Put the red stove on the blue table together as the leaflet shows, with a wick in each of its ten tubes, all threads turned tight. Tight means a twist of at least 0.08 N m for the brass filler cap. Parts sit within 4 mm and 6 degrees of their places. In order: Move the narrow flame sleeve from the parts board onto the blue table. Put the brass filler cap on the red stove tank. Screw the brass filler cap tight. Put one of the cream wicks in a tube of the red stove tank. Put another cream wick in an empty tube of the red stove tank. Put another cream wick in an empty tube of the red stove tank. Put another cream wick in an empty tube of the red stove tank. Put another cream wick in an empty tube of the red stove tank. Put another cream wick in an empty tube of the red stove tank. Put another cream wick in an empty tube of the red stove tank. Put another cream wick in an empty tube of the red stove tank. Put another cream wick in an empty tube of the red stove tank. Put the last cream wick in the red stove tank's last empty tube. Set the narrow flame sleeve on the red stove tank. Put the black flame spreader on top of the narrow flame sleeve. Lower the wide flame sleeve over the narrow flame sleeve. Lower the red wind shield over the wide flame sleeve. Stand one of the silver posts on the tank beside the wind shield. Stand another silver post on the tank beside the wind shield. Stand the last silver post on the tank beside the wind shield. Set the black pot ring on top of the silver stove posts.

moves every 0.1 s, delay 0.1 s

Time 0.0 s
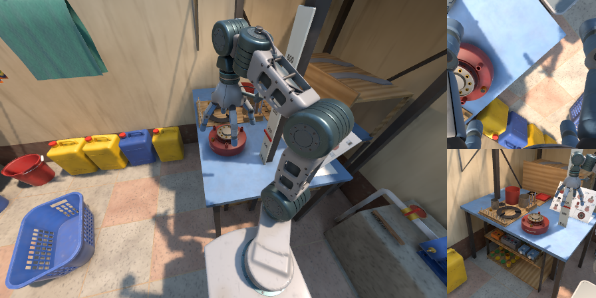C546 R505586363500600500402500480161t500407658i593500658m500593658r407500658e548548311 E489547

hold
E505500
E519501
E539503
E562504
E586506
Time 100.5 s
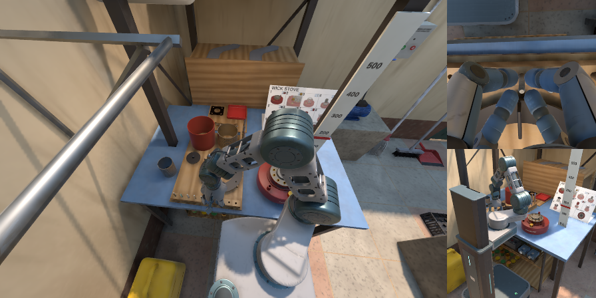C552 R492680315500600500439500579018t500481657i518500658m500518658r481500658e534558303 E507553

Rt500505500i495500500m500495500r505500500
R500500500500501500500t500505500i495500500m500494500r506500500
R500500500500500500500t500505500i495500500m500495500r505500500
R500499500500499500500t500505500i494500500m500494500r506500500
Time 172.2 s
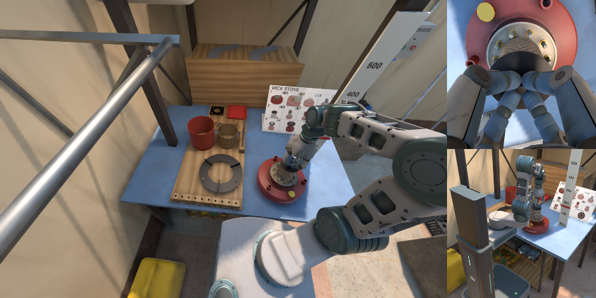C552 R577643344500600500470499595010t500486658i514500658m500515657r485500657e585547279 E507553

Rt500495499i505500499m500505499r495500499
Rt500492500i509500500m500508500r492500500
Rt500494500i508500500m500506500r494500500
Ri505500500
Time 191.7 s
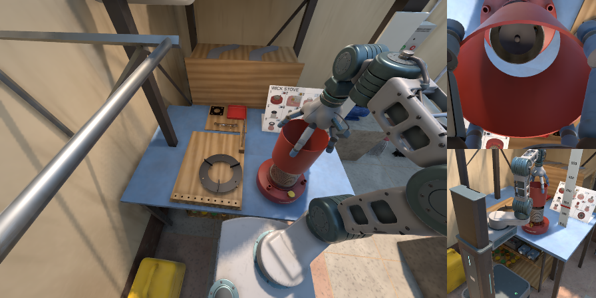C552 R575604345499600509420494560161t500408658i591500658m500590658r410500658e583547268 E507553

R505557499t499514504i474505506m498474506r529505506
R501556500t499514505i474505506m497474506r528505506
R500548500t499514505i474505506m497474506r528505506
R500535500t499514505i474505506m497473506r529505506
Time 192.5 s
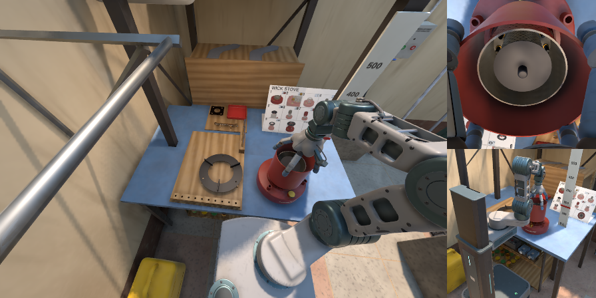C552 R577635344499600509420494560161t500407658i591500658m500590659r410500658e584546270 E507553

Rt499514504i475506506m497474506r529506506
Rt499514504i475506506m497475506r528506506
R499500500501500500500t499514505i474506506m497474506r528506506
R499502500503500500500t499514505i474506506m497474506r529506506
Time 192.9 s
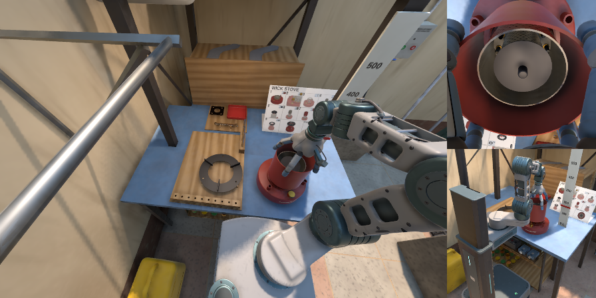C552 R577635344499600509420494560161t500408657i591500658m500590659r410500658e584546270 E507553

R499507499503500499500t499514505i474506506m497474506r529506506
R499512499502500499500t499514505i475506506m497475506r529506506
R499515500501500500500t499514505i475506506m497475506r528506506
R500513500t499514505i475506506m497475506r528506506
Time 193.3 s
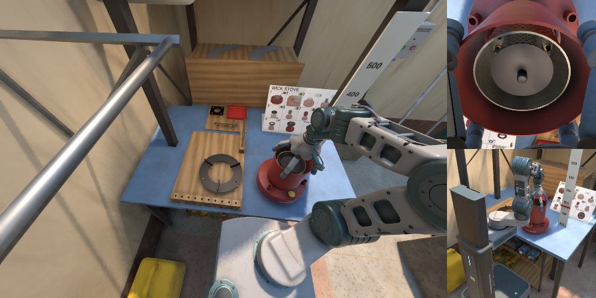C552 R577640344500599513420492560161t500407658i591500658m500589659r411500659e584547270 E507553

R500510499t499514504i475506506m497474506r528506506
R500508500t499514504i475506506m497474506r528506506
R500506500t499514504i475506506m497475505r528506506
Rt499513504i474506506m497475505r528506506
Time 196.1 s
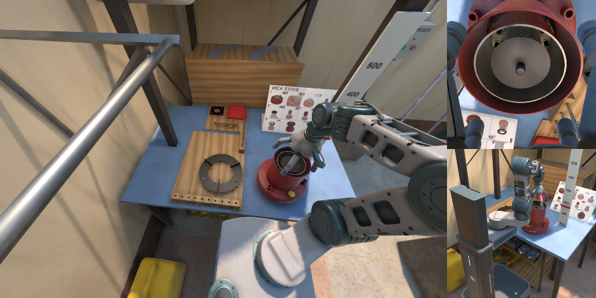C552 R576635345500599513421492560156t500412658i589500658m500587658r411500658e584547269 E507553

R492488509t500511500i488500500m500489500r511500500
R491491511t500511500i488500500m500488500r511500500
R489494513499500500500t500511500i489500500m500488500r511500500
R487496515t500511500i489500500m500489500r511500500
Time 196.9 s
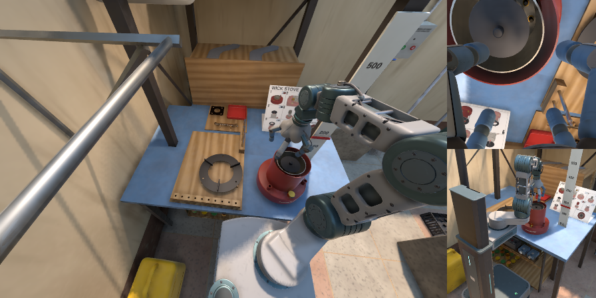C552 R566629356500600510421494560100t500440658i562500658m500559658r438500658e581546280 E507553

R484504519499500500500t500512500i488500500m500488500r511500500
R484505518499500500500t500512500i488500500m500488500r512500500
R484505518499500500500t500513500i488500500m500488500r512500500
R484505518t500513500i488500500m500487500r513500500
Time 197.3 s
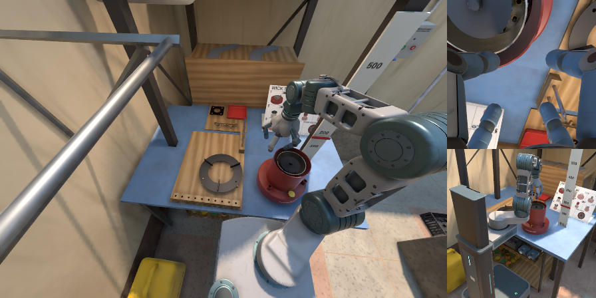C552 R560631364500600508421495561071t500455658i549500658m500545658r451500658e577546290 E507553

R484505519499500500500t500513500i487500500m500487500r513500500
R484505519t500514500i487500500m500487500r513500500
R484505519499500500500t500513499i487500499m500487499r514500499
R484504518t500507499i487500499m500494499r514500499
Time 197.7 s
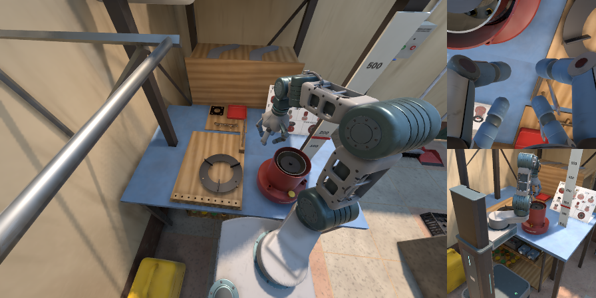C552 R553633372500600506421496561039t500472658i534500658m500530658r466500658e572548300 E507553

R484504518t500504500i494500500m500494500r506500500
R484504519499500500500t500502500i495500500m500496500r505500500
R484505519t500501500i499500500m500499500r501500500
R484505519499500500500t500504498i494500498m500495498r507500498
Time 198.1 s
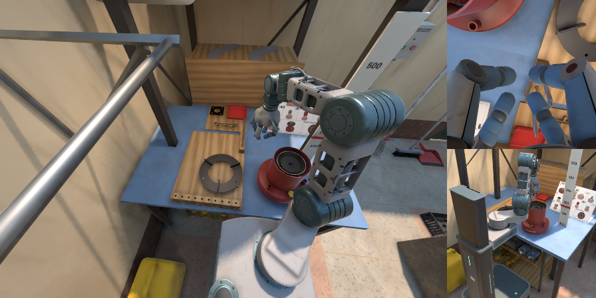C552 R546635379500600504421497561026t500478658i525500657m500523657r476500658e567550309 E507553

R484505518t500501500i497500500m500499500r502500500
R484505518500500500500t500503499i495500498m500495498r505500498
R484505518499500500500t500506498i492500496m500491496r509500496
R485505517t500498501i501500501m500501501r499500501
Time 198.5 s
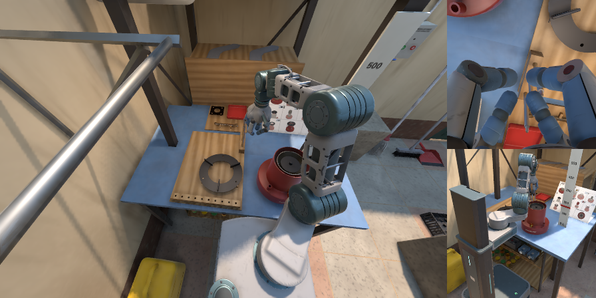C552 R539637387500600503421498561020t500481657i520500656m500520656r480500656e561552318 E507553

R487506516t500496501
R488506515500500500500
R489505513i502500501
R490505511499500500500r499500500
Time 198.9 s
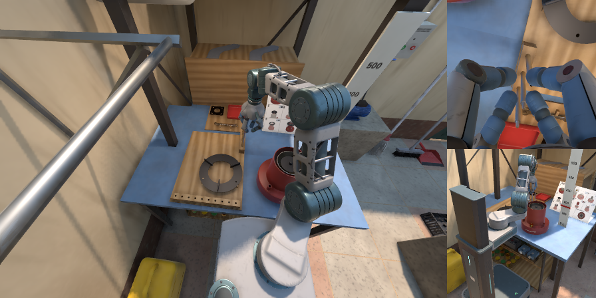C552 R533640394500600501421499561024t500479657i521500657m500521657r479500657e556556326 E507553

R492505509e496509511
R494505508
R496505505
R496505504
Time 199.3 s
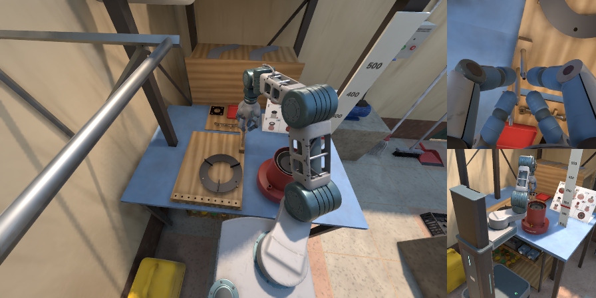C552 R530642397500600500421500561024t500478657i521500657m500521657r479500657e554559331 E507553

R497504502
R500502501
hold
hold
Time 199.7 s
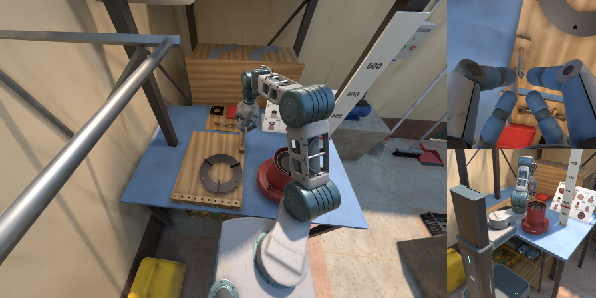C552 R529643398500600500421500561024t500478657i521500657m500521657r479500657e553560332 E507553

R500500500
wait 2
R500505500
R500511500499500500500
R501519500
R501523500
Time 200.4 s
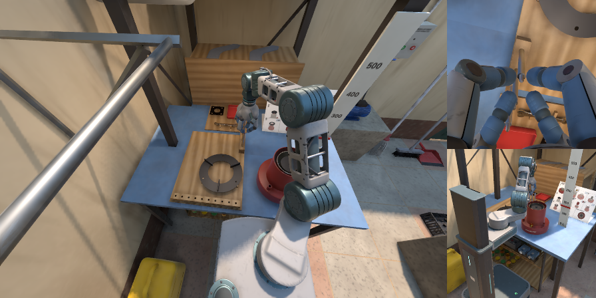C552 R529646398500600500421500561024t500478657i521500657m500521657r479500657e553561333 E507553

R500520499
R500514500t500504500i495500500m500495500r505500500
R500507500500499500500
R500502500500498500500t500504500m500495500r505500500
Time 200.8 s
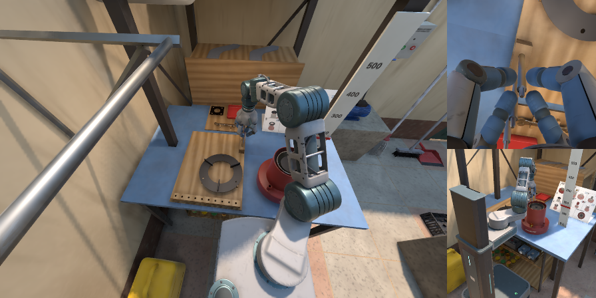C552 R530654398500600499421500561021t500480657i519500657m500520658r480500657e552563335 E507553

Rt500505500i495500500m500495500r505500500
R500500500500501500500i495500500m500495500r505500500
Rt500505500i495500500m500495500r505500500
Rt500501500i499500500m500499500r501500500
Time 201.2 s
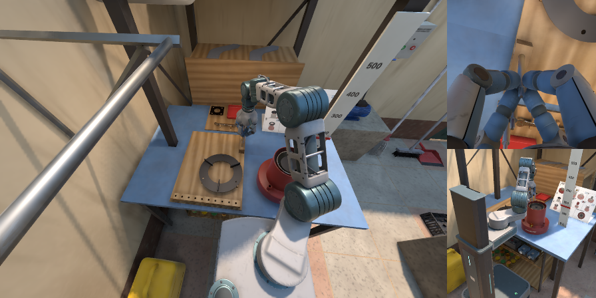C552 R530654398500600499420501561010t500485657i514500658m500514658r486500658e552563335 E507553

Rt500503498i494500497m500494497r506500497
Rt500507496i488500493m500488493r512500493
Rt500510495i485500491m500484491r516500491
R500497500t500509495r515500491
R500491500m500486492r514500492
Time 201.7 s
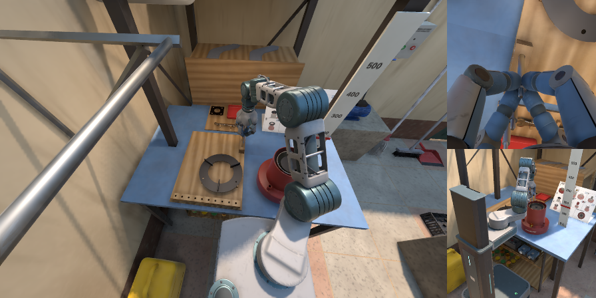C552 R530654398500600499420501561007t500487657i513500657m500513657r487500657e552563335 E507553

R500480500
R500468500
R501456499
R502446499500501500500
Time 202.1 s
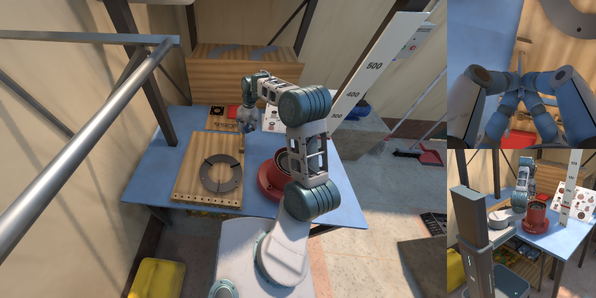C552 R530647398500600500421500561007t500487657i513500657m500513657r487500657e553561333 E507553

R507442494500502500500
R515443486500503500500
R526449477500504500500
R534456470499506500500
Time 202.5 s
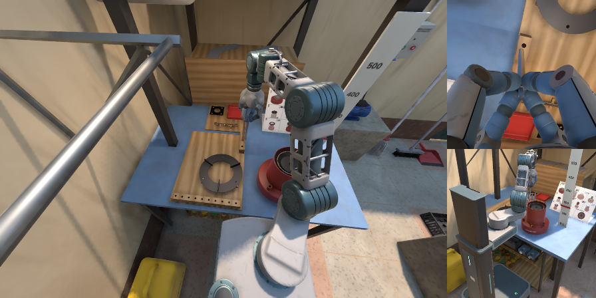C552 R533623395500600500422500563007t500487656i513500657m500513657r487500657e555555326 E507553

R539464465499507500500
R542471463499507500500
R540477465499506500500e512488464
R533483471499506499500e498491469
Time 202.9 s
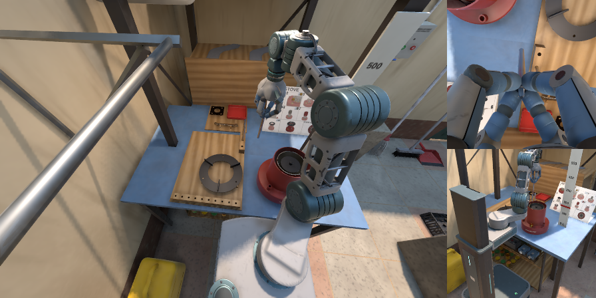C552 R548607382500600501428499569007t500487656i513500657m500513657r487500657e565549311 E507553

R525487477499505499500e494495474
R524487477499504500500
R533483471499506500500
R541482464499507500500
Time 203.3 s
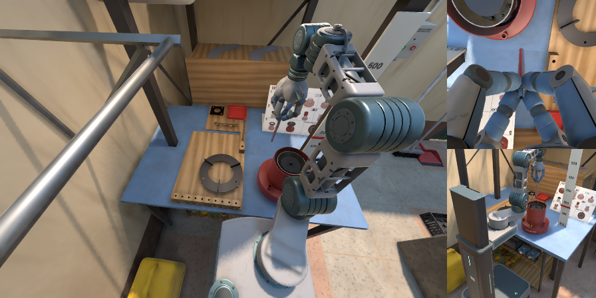C552 R561601371500600501433499575007t500487656i513500657m500513657r487500657e565546299 E507553

R545482460499508500500
R546484458499508500500
R547487458499508500500
R547491459499508500500
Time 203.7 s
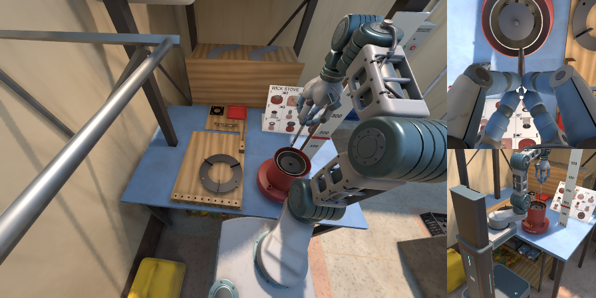C552 R579594355499600501442499582007t500487656i513500657m500513657r487500657e570546286 E507553

R544501462499508500500
R538512466499507499500
R528528475499505499500
R518541485
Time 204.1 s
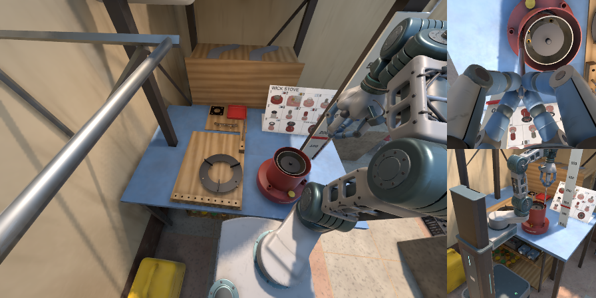C552 R597594340499600500451499587007t500487656i513500657m500513657r487500657e572547274 E507553

R508552494500501500500e492502494
R502557498500501500500e492501498
R500553499
R500545500
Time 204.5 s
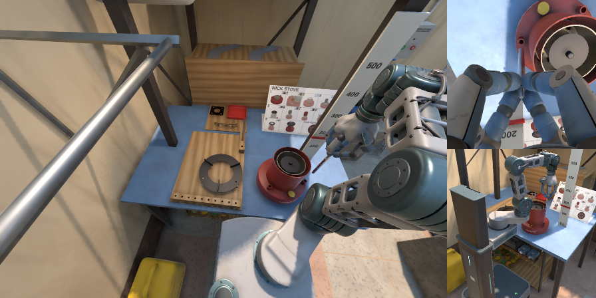C552 R602614335499600500454500589007t500487656i513500657m500513657r487500657e570548271 E507553

R500532500
R499519500
R499508500
hold
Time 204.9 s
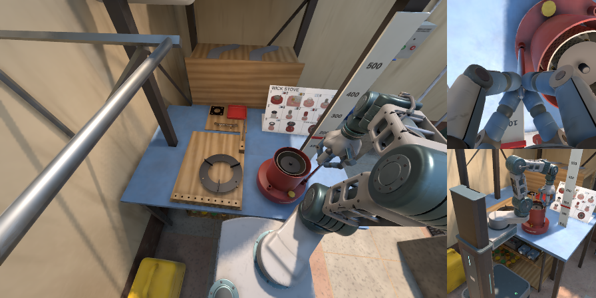C552 R602629335499600499454500589007t500487656i513500657m500513657r487500657e571548272 E507553

R500500500
hold
hold
R500502500
R500505501
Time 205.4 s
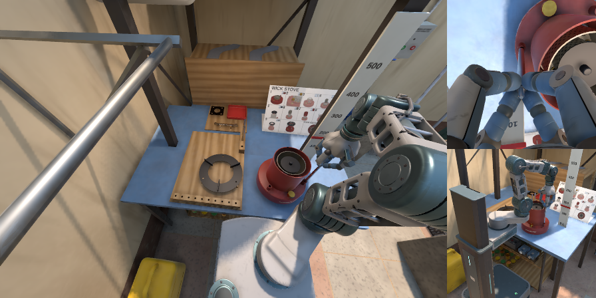C552 R602630335500600500454500589007t500487656i513500657m500513657r487500657e571548272 E507553

R500508501
R500510500
R500513499
R500516500
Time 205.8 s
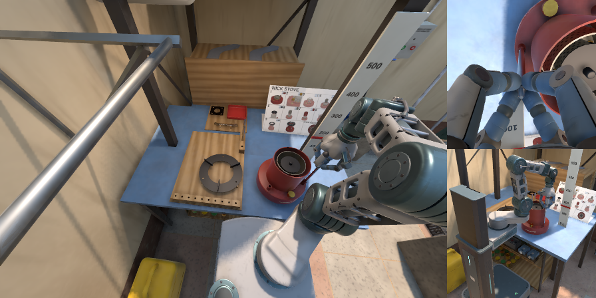C552 R602634335500600500454500589007t500487656i513500657m500513657r487500657e572547273 E507553

R500515500
R500511500t500507497
R500506499
hold
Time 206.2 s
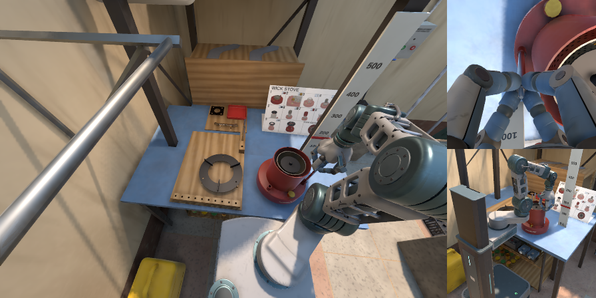C552 R602639335500600499454500589007t500487657i513500657m500512657r487500657e573547275 E507553

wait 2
Rt500504498i493500496m500493496r507500496
R500500500t500499500i501500500m500499500r499500500
Rt500498500i502500500m500502500r498500500
Rt500496500i504500500m500504500r496500500
Rt500494500i506500500m500507500r494500500
Rm500507500r494500500
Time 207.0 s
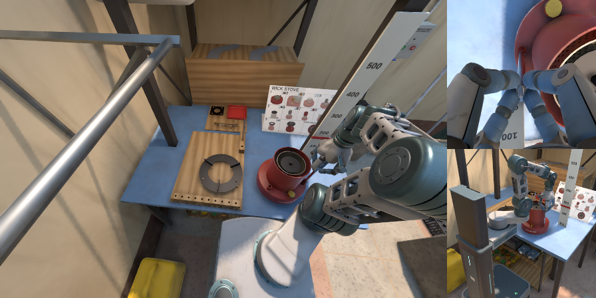C552 R602639335500600500454500589014t500483657i516500657m500515657r484500657e573547275 E507553

Rm500504500
R500496500m500502500
R500490500
R498481502
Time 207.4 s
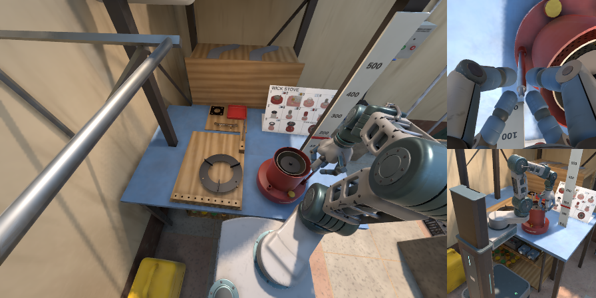C552 R602638335500600500454500589023t500479657i521500657m500521657r479500657e573547275 E507553

R494471506
R487468515
R477473526
R467484536
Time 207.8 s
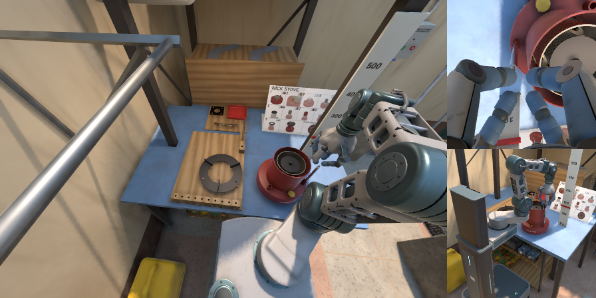C552 R598627340500600500454500589023t500479657i521500657m500521657r479500657e571548274 E507553

R460496544500500500500
R457504547
R456506548
R456507548
